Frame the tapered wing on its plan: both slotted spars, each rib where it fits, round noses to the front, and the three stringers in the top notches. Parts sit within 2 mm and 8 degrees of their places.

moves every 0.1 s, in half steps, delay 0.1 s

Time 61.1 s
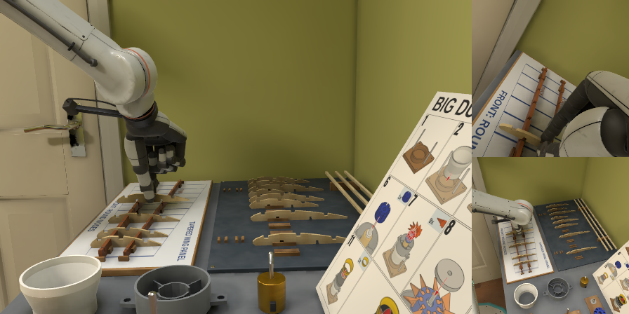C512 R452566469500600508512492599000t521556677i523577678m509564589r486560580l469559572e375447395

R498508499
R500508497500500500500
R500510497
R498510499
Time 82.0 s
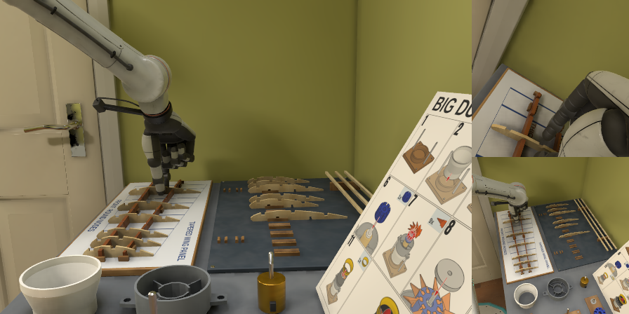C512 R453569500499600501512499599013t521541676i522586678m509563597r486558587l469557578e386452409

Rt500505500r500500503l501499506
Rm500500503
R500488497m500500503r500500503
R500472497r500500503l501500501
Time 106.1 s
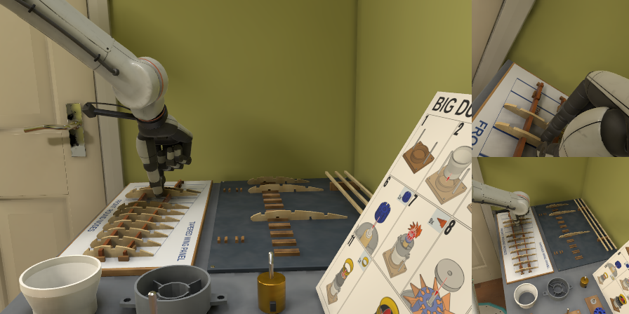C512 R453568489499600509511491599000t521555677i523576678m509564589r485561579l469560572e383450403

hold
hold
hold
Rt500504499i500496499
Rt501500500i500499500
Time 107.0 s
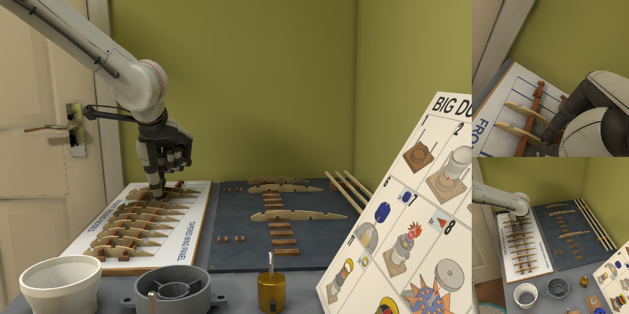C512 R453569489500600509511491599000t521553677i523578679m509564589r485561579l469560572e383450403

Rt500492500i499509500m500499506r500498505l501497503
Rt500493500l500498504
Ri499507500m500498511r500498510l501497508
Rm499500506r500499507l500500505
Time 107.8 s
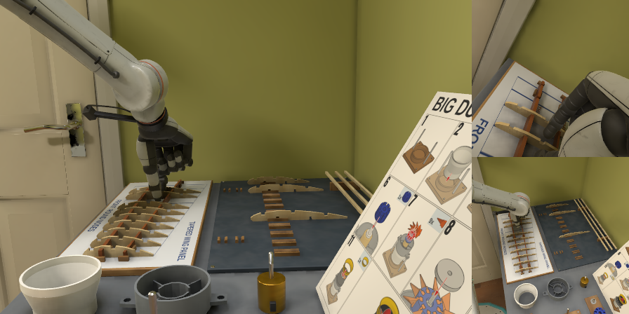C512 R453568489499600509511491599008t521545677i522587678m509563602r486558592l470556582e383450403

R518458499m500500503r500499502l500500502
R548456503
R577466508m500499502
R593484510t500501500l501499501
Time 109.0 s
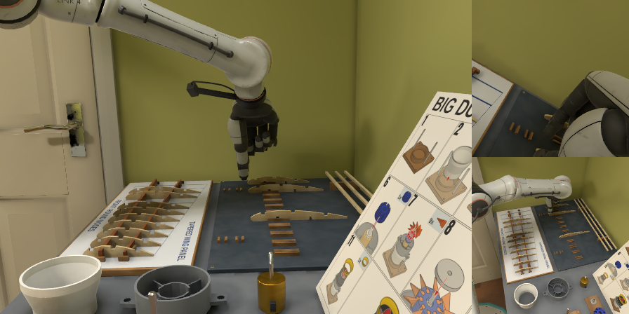C512 R508560496498600509511491599007t521546677i522587678m509562606r486557594l470555584e419476414

R583498510
R572506507
R561514506
R536520505
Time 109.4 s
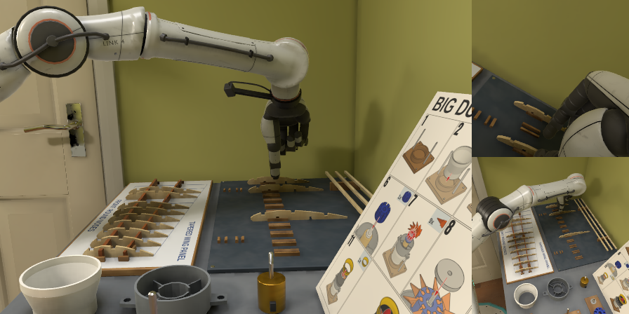C512 R524562498499600510512491599007t521546677i522587678m509562606r486557594l470555584e431496417

R513520502
R503510500
hold
hold
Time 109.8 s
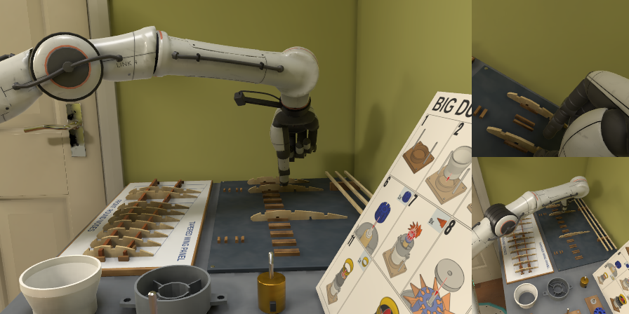C512 R527565498499599510512490599007t521546677i522587678m509562606r486557594l470555584e433500418

R497498498501500498500
hold
R498496499
hold
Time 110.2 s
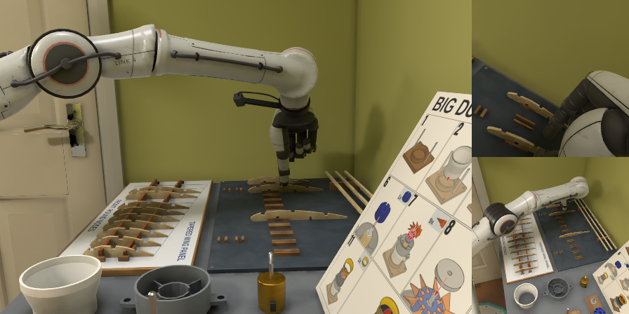C512 R527565498500599511512490599007t521546677i522587678m509562606r486557594l470555584e433499418

R498500499t500503500i500496500
R498510499t500505500i501494500
R497520498t500505500i501494500
R497522498t500505500i501494500
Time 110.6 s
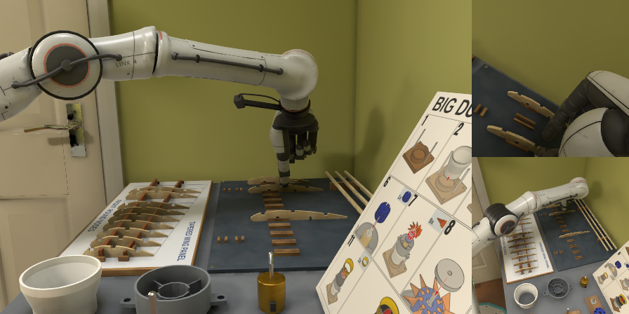C512 R526567498500599510512490599000t521550677i523582679m509562606r486557594l470555584e433499418

R498514499t500505500i501494500
R498504499t500505500i501494500
Rt500505500i501494500
Rt500502499i500497499
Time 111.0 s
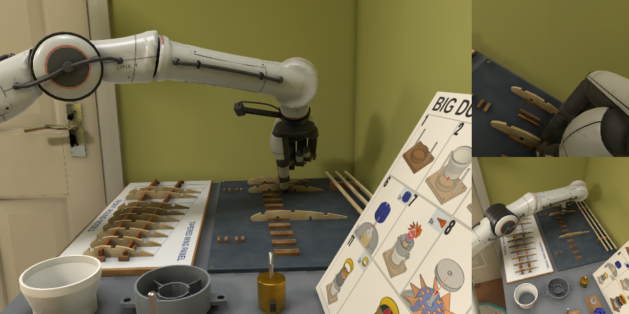C512 R526570498500599511512490599000t521555677i523577679m509562606r486557594l470555584e433499418

Rt501505498i501493497m500500497r500500498l500500498
Rt501509497i501493497m500499495r500500496l501500496
Rt501511496i500497498r500500496l501501496
R498486496t501510497i500498498m500500495r500500496l501501496
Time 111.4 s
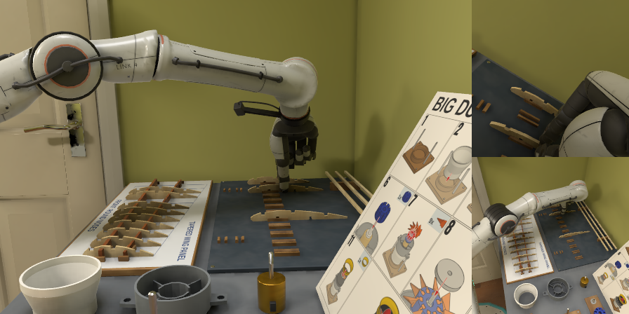C512 R526570498500599511512490599000t521552677i524572678m509561601r486557590l470556581e433499418

R495472496i500498498m500500495r500500496l501501496
R484456501
R468452503m500500496r500501496l500501497
R444464508m500500496r500501496l500501497
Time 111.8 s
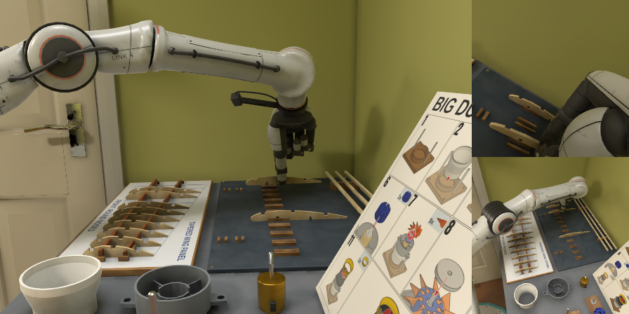C512 R523562499500599511512489599000t521552677i524572678m509561596r486557586l470557577e430493417

R423480509
R412492511m500501496r500501496l500501497
R407494510
R403496512
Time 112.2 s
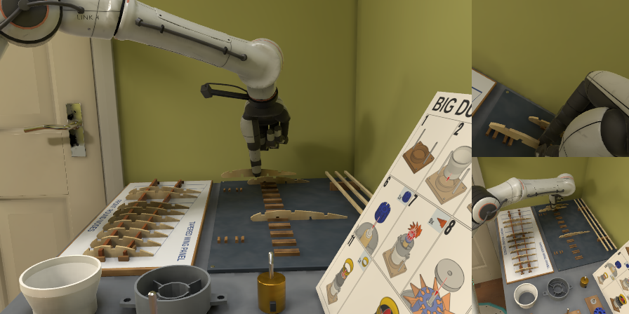C512 R505560501501599511512489599000t521552677i524572678m509562591r486558581l469558573e416474416

R402498511m500502498r499502499l500501499
R403498512
R405496513
R405498513r500502499
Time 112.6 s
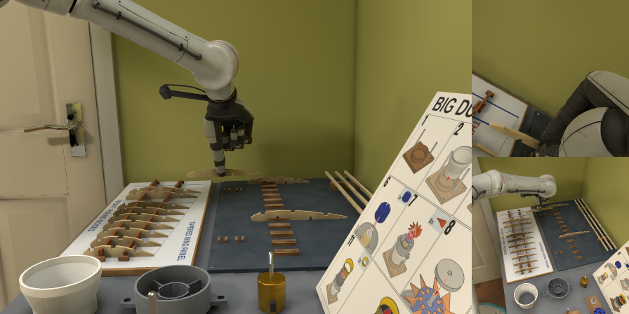C512 R484560504501599511512489599000t521552677i524572678m509564589r486560580l469559572e402462414

R403498512
R403498512
R409498511
R420502510
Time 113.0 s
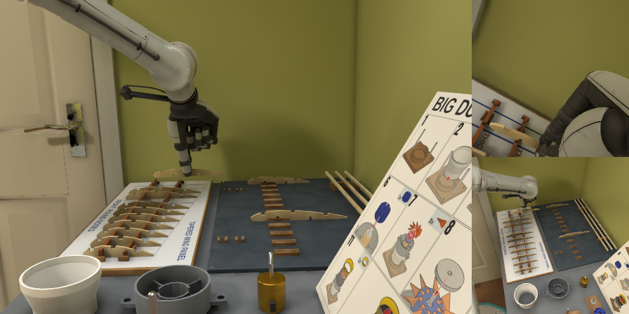C512 R463560507501599511512489599000t521552677i524572678m509564589r486561579l469559572e390454411

R437508507
R460512503
R480518500
R493512500
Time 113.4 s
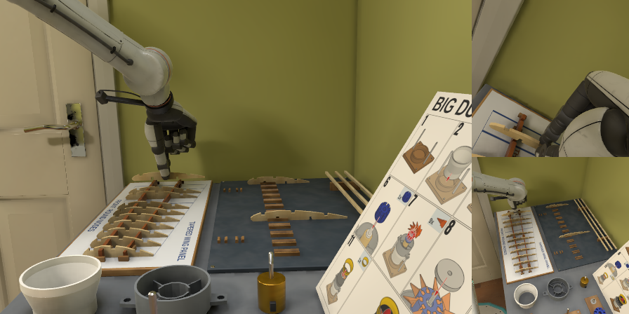C512 R453563509501599510512490599000t521552677i524572678m509564589r486561579l469559572e385453410

R498504499
hold
hold
R498498499499500502500
R499500504492500501500t502511497i500499499
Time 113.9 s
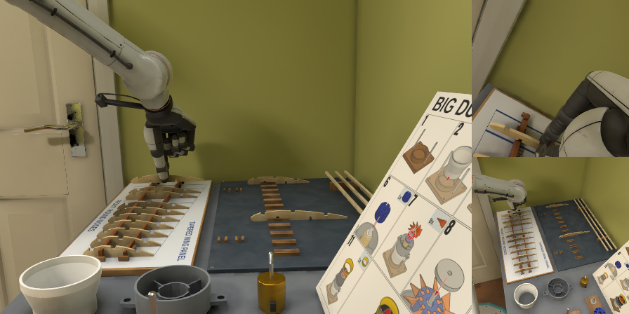C512 R453564509500599510512490599000t521552677i524572678m509564589r486561579l469559572e386453410

R500502507487502500500
R499506504490502500500
R500506500
R500506497
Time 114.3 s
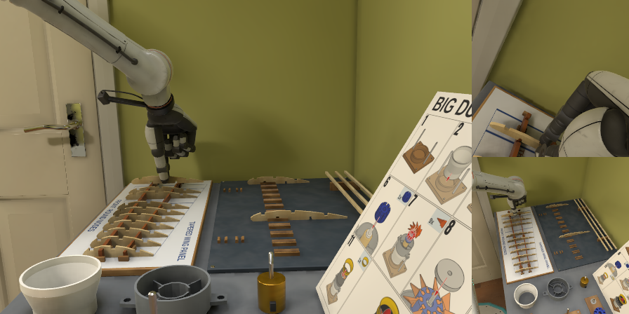C512 R453565510499600503513497599000t522552677i524572678m509564589r486561579l469559572e387454413

R498508499
R498510499
R500510497
R498508496
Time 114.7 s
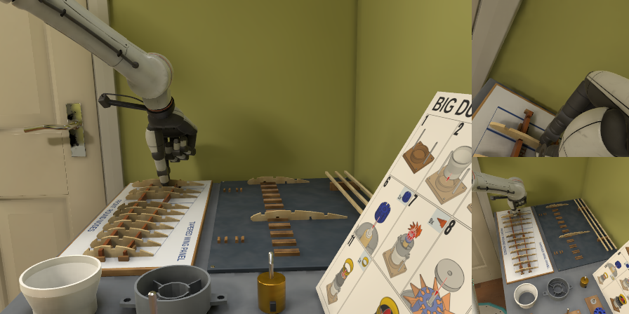C512 R453567510499600503513497599000t522552677i524572678m509564589r486561579l469559572e388455414

R498506499
R498502499
hold
hold
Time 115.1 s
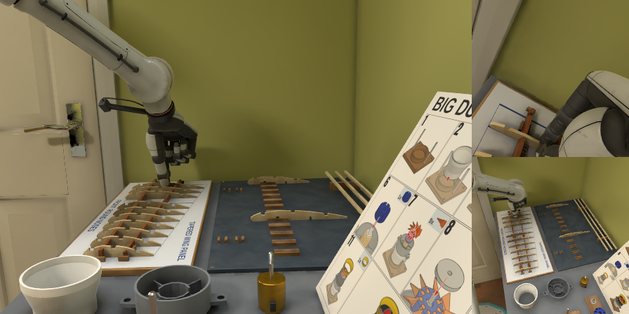C512 R453569510499600503513497599000t522552677i524572678m509564589r486561579l469559572e388455414

Rt501510497
Rt501505499i500499500
Rt500499500i500501500
Ri500501500
Rt500498500i500502501
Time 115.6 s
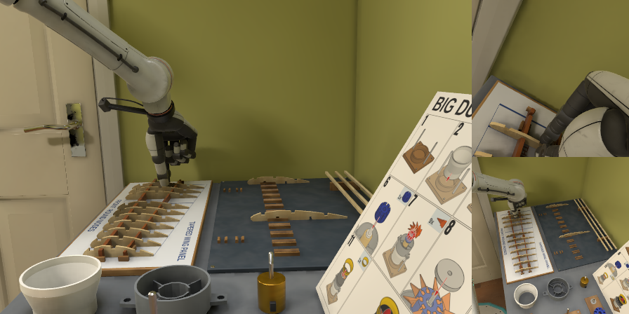C512 R453569510499600503513497599000t521550678i524572678m509564589r486561579l469559572e388455414

Rt500499499i499504501
Rt500497499i499506501
Rt500493499i497516501m500498507r500498506l501498505
Rt500492500i498513500m500499505r500498505l500498504
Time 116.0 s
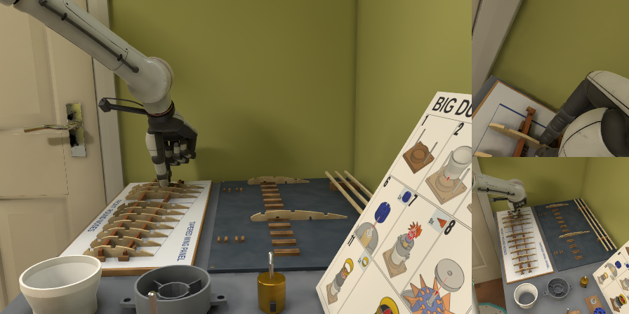C512 R453569510499600503513497599003t521547677i523579679m509564590r486560581l469559573e388455414

Rt500496500i499509499m500498510r500497509l501497508
Rt500501500i500502499m500501506r500500505l500499505
Rt500504500m500502505r500500505l500500504
Rt500503500m500500503r500500503l501500502
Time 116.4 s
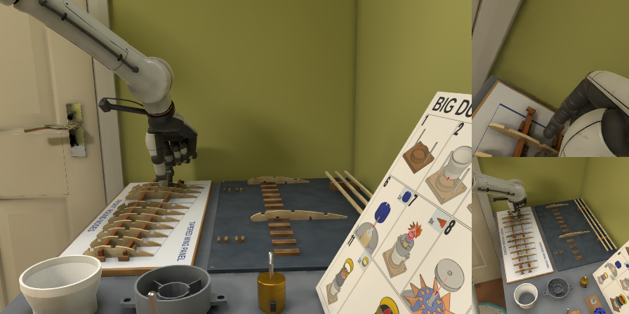C512 R453569510499600503513497599010t521544677i522588678m509564600r486559589l469557581e388455414

R500486497m499500503r500500503l501500502
R501468498r500500502l501500502
R522456501501500498500m500500502r500499502l500500502
R550458503502500497500m500499502
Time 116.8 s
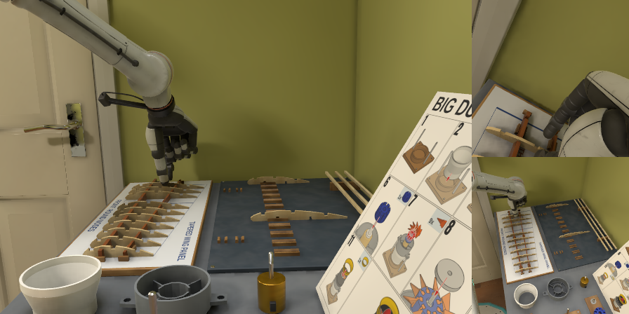C512 R455563510500600504513496599009t521545677i522588678m509563603r486558592l470556583e387454413

R576472505502500497500r500499501l500499501
R590488508502500494500m500499502l501499501
R598496509503500492500r500500501
R597498508504498491500
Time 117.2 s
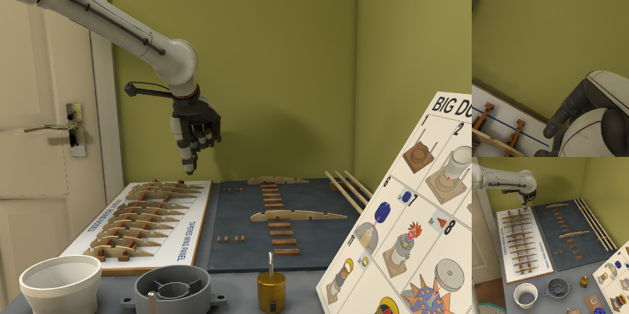C512 R475560512504600505512494599008t521545677i522588678m509562605r486557594l470555584e397460417

R597498508504498491500
R598498509506500489500
R597498511506500489500
R596498510506500489500
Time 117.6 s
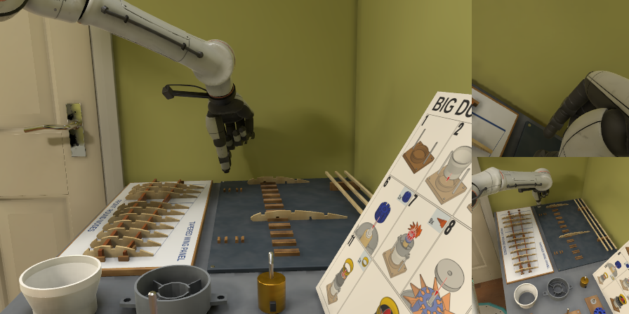C512 R497560515510599508510491599008t521545677i522588678m509562606r486557594l470555585e410471421

R597498511504500491500
R598500509504500491500
R587506508
R564512506504502495500
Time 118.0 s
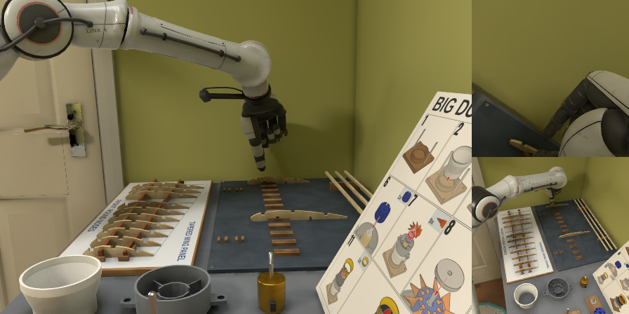C512 R518561517514599509509489599008t521545677i522588678m509562606r486557594l470555585e423488425

R540516503
R516520502
R504514501
hold
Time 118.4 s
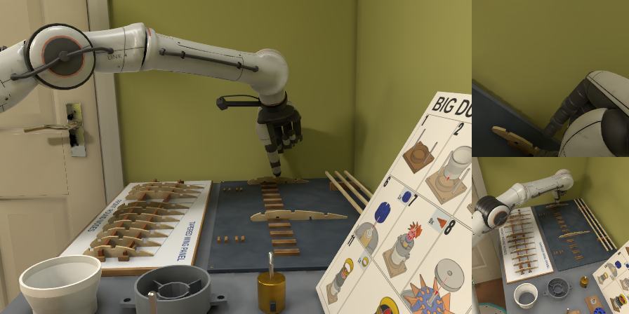C512 R524565518515598510510488599008t521545677i522588678m509562606r486557594l470555585e427496426

hold
R498498499
Rt500501500i500498500
R498506499t500505500i500495500
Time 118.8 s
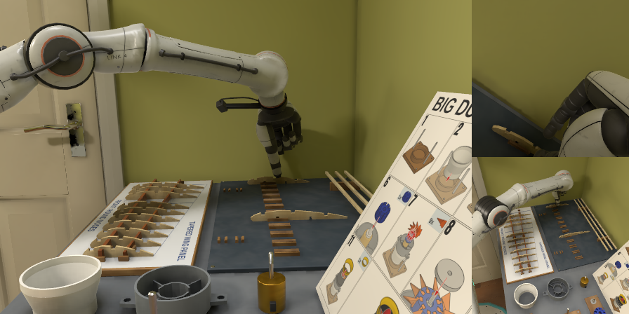C512 R524565518515598510510488599008t521546677i522587678m509562606r486557594l470555585e427495426

R497518498i500494500
R497522498t500505500i500494500
R498518499t500504500i501494500
R500508497t500504500i501494500
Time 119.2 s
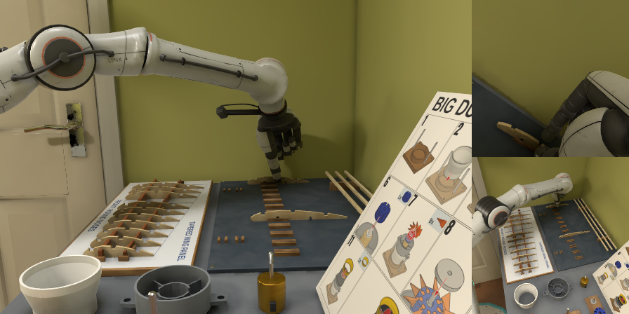C512 R524569518515598511510488599000t521551677i523580679m509562606r486557594l470555585e427496426

R498502496t500504500i501494500
Rt500505500i501495500
Rt500501499i500497499
R498498499t501504498i501494497m500500498r500500498l500500499
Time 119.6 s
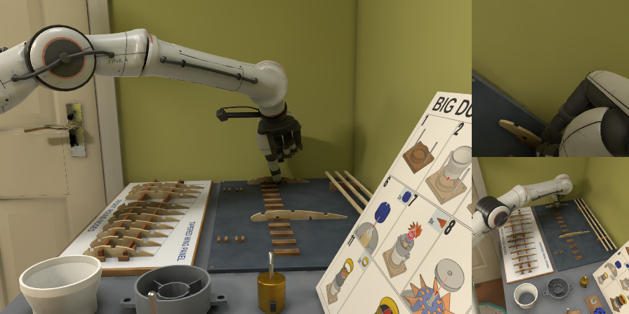C512 R524570518515598511510488599000t521554677i523576679m509562606r486557594l470555585e427496426

Rt501508497i501491496m500499495r500500496l501500496
R498486499i501493498r500500496
R498470499m500500495r500500496l501501496
R484456491t501505499i501495499m500500495r500500496l501501496
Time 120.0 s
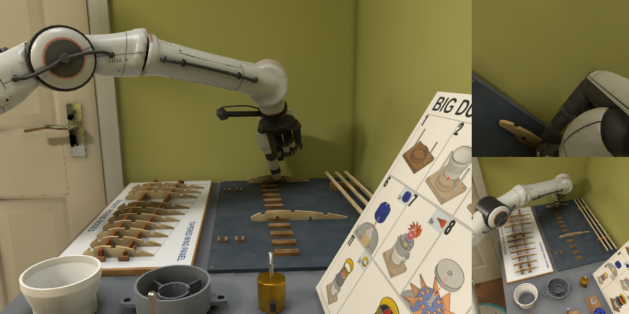C512 R524567518516598511510488599000t521555676i523575679m509561600r486557590l470556581e427496426

R466452479t501503499i501496498r500500496
R446458469m500501496r499501496l500501497
R431478462t501504499m500501498
R421494458t501505499i501495499r499502498
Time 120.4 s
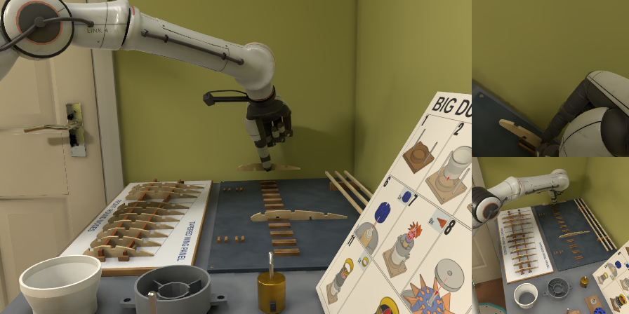C512 R513560512516598511510487599000t521554676i524576678m509562595r486558585l470557577e417478421

R415496453t501506498i501494498m500501499
R410498450i501493498m500501498r500502498l500501499
R406498449t501507498i501492497m500501497r500501497l500501498
R407498450m500501496r500501497l500501497
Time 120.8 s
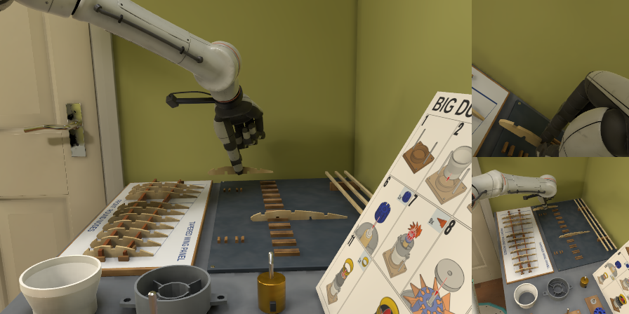C512 R494560502517598511511487599000t522554676i524575678m509563593r486559583l469558575e402462413

R406498449i501493498r500501497
R406500449m500500498r500502498l500501498
R406500449
R406500449
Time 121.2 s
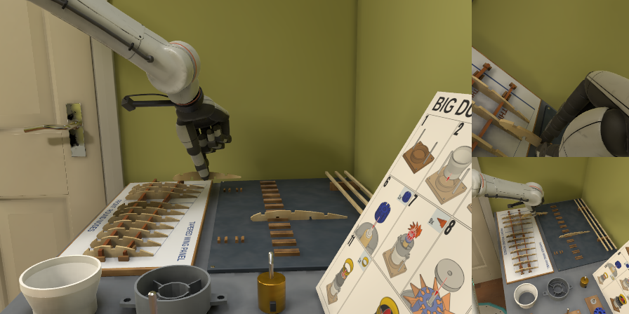C512 R474560491517598511511487599000t521555676i524575678m509564590r486561580l469559573e386451404

R409500451
R414502455
R429506461
R449512471
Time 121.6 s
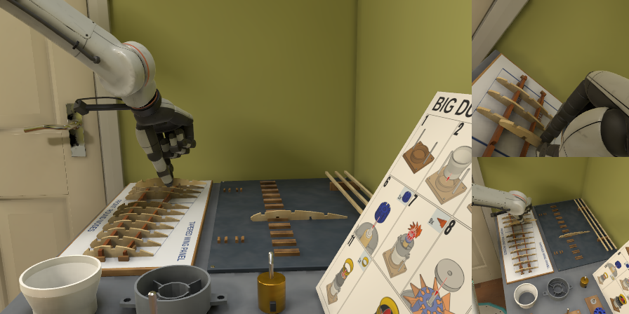C512 R456560481517598511511487599000t521555676i524575678m509564590r486561580l469559572e372446395

R472518484
R488518493
Rt501506498i501494498m500500499r499500499
Rt500504499i500496499m500500501r499499501l501499501
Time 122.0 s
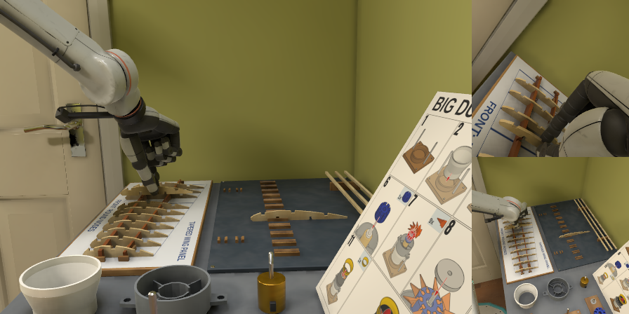C512 R452564479516598511510488599000t521555676i524575678m509564590r486561580l469559572e370446394

Rt500503499m500499503r500499503l501499503
Ri500496499m500499505r500498504l501498504
Rm500499504r500499503
R500502497499498502500
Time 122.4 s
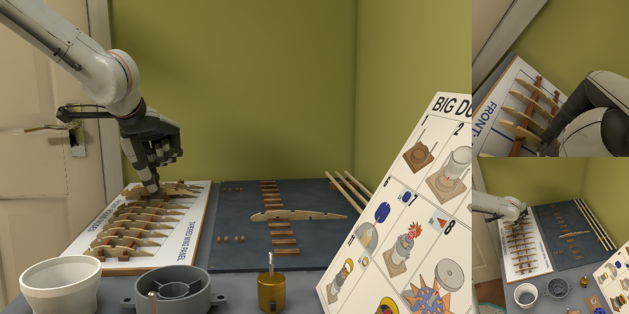C512 R452564479515598510510488599000t521554676i523575679m509563594r486559584l469557576e370446394

R500506497t501504499m500500502r500500502l501500501
R501508498
R498508499
R498510499
